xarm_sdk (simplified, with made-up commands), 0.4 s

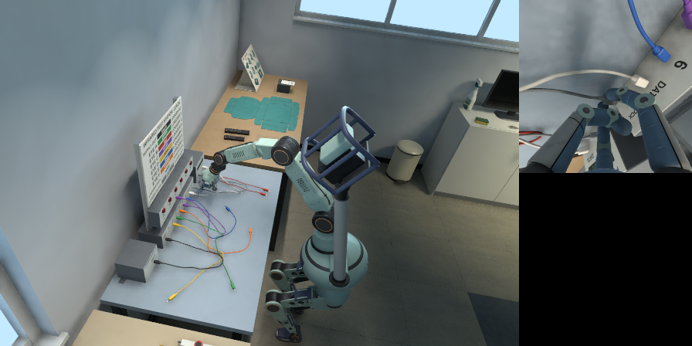R 611 -156 40, 43 -1 -90, 90 -2 43, 19, tips 0 27 107, 12 3 144, -12 3 144. Base. Camera 212 1174 1236, 6 -79 -61, -98 -16 10
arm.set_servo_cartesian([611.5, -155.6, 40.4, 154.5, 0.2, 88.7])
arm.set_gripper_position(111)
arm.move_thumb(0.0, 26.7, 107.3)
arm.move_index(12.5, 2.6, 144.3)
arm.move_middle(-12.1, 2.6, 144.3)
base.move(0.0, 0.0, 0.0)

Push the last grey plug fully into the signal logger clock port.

arm.set_servo_cartesian([619.0, -155.9, 40.2, 154.5, 0.2, 88.6])
arm.set_gripper_position(21)
arm.move_thumb(0.0, 26.8, 107.3)
arm.move_index(-1.6, 1.1, 137.6)
arm.move_middle(2.4, 1.4, 137.0)
